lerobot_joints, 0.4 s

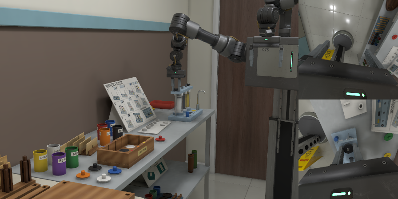R joints 120 30 92 125 61 11 94, 183 -615 203, 0 0 -100, 33 -94 0, 28. L joints 142 10 -116 105 -61 46 -160, 452 81 407, 0 0 -100, 26 -97 0, 110. Torso joints 803. Base. Camera 1994 758 528, -74 -65 -17, -66 75 0
{"right_j1.pos": 119.6, "right_j2.pos": 29.6, "right_j3.pos": 92.5, "right_j4.pos": 125.0, "right_j5.pos": 60.8, "right_j6.pos": 11.1, "right_j7.pos": 94.0, "right_grip.pos": 25, "left_j1.pos": 142.2, "left_j2.pos": 9.5, "left_j3.pos": -116.1, "left_j4.pos": 104.8, "left_j5.pos": -60.6, "left_j6.pos": 45.6, "left_j7.pos": -159.8, "left_grip.pos": 100, "t1.pos": 803.2, "forward.pos": 0.0, "left.pos": 0.0, "turn_left.pos": 0.0}

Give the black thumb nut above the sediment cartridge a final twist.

{"right_j1.pos": 119.6, "right_j2.pos": 29.6, "right_j3.pos": 92.5, "right_j4.pos": 125.0, "right_j5.pos": 60.8, "right_j6.pos": 11.1, "right_j7.pos": 94.5, "right_grip.pos": 38, "left_j1.pos": 142.2, "left_j2.pos": 9.5, "left_j3.pos": -116.1, "left_j4.pos": 104.8, "left_j5.pos": -60.6, "left_j6.pos": 45.5, "left_j7.pos": -159.7, "left_grip.pos": 100, "t1.pos": 803.2, "forward.pos": 0.0, "left.pos": 0.0, "turn_left.pos": 0.0}
